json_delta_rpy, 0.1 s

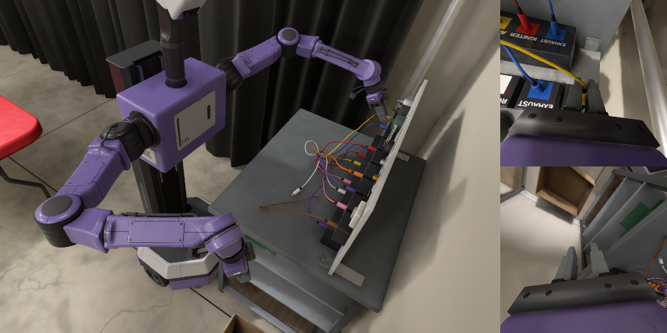R 542 -297 932, 20 21 -96, -72 70 0, 27. L 631 583 959, 62 2 -79, -4 100 0, 12. Base. Camera 700 -607 1674, -34 61 -72, 82 56 8

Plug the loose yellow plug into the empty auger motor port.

{"left": {"position": {"x": 2.2, "y": -0.6, "z": 0.0}, "grip": 0.00}}
